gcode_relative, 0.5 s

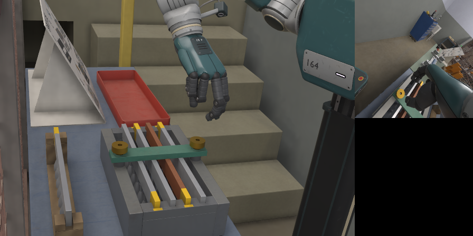R 422 -26 196, 0 1 -100, 3 100 1, 47, tips 15 16 124, 23 77 125, 6 78 125, -10 40 66, -22 39 60. Base. Camera 968 573 549, -57 -70 -43, -80 59 10

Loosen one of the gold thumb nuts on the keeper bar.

G91 G1 X0.3 Y-0.8 Z-39.2 A-0.3 B-0.5 C0.0 S46.5
